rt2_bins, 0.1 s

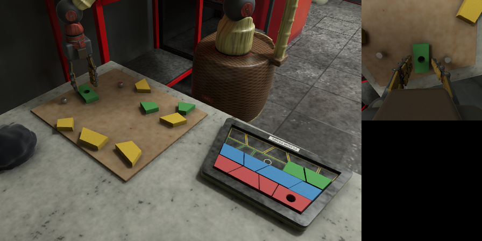R 616 -301 69, 0 -1 -100, 98 -21 0, 60. Base. Camera 1138 609 709, -60 -49 -64, -65 76 2

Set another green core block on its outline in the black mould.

0 128 128 124 128 128 128 140 128 128 128
